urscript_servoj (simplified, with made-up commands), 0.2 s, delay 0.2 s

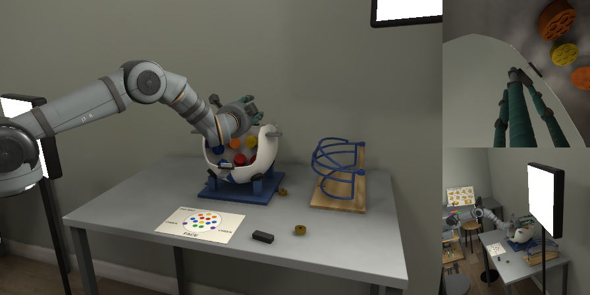R joints 40 -7 65 71 121 64 -80, 863 -354 233, 100 0 0, 0 0 -100, 56. Torso joints 671. Base. Camera -196 -695 437, 88 38 -29, 38 -92 -7
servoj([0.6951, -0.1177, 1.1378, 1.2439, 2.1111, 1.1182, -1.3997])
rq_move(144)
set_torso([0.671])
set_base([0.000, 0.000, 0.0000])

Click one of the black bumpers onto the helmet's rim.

servoj([0.6934, -0.1157, 1.1573, 1.2398, 2.1130, 1.1324, -1.4164])
rq_move(152)
